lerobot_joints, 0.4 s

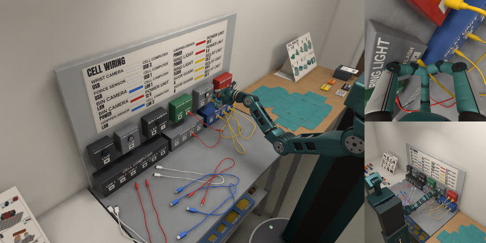R joints 105 43 74 28 -34 155, -52 -707 176, 0 -73 -68, 0 68 -73, 1, tips 0 -4 133, 10 6 137, -9 5 137. Torso joints 584. Base. Camera 962 9 976, -57 -55 -61, -70 72 1
{"j1.pos": 105.1, "j2.pos": 43.0, "j3.pos": 74.2, "j4.pos": 28.0, "j5.pos": -33.6, "j6.pos": 155.2, "grip.pos": 1, "thumb_x.pos": 0.0, "thumb_y.pos": -4.2, "thumb_z.pos": 132.9, "index_x.pos": 9.6, "index_y.pos": 5.5, "index_z.pos": 137.3, "middle_x.pos": -9.4, "middle_y.pos": 5.4, "middle_z.pos": 137.4, "t1.pos": 584.3, "forward.pos": 0.0, "left.pos": 0.0, "turn_left.pos": 0.0}

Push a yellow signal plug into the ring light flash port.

{"j1.pos": 104.7, "j2.pos": 44.7, "j3.pos": 70.2, "j4.pos": 29.5, "j5.pos": -31.1, "j6.pos": 153.3, "grip.pos": 0, "thumb_x.pos": 0.0, "thumb_y.pos": 3.7, "thumb_z.pos": 127.5, "index_x.pos": -8.0, "index_y.pos": -4.8, "index_z.pos": 121.4, "middle_x.pos": 8.5, "middle_y.pos": -4.8, "middle_z.pos": 121.5, "t1.pos": 584.3, "forward.pos": 0.0, "left.pos": 0.0, "turn_left.pos": 0.0}
